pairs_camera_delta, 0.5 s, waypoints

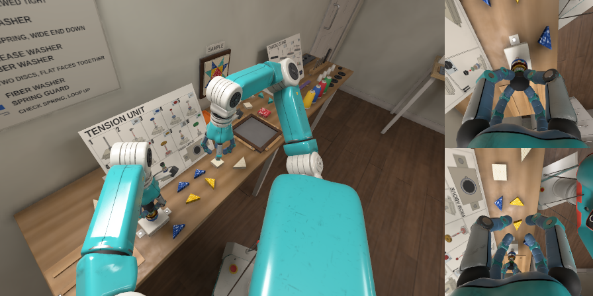R -16 10 651, -10 68 73, 6 74 -68, 34, tips 0 -24 123, 23 0 123, 0 23 123, -23 0 123. L -214 167 581, -10 68 72, 98 19 -4, 25, tips 0 20 122, 18 0 122, 0 -18 122, -21 0 121. Camera 676, 10 -68 -73

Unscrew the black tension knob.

R: position x=+0 y=+0 z=+0 grip=+1 thumb thumb_x=+0 thumb_y=-1 thumb_z=+0 index index_x=+1 index_y=+0 index_z=+0 middle middle_x=+0 middle_y=+1 middle_z=+0 ring ring_x=-1 ring_y=+0 ring_z=+0 | L: position x=+13 y=-7 z=+5 rotation rx=+0.0 ry=+0.0 rz=+0.1 grip=+2 thumb thumb_x=+0 thumb_y=+2 thumb_z=+0 index index_x=+2 index_y=+0 index_z=+0 middle middle_x=+0 middle_y=-2 middle_z=+0 ring ring_x=-2 ring_y=+0 ring_z=+0
